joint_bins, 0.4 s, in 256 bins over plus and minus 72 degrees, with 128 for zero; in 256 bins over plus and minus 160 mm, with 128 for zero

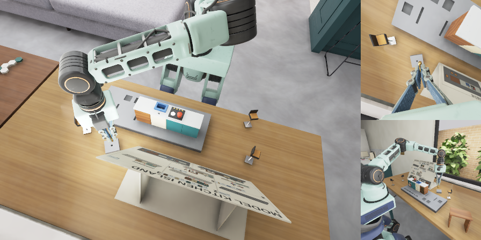R joints -28 62 -77 93 62 77 82, 537 -155 97, 0 0 -100, -65 76 0, 3. Torso joints 341. Base. Camera 760 115 679, -52 -10 -85, -29 96 6

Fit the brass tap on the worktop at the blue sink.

119 115 128 139 118 123 81 1 129 128 128 128
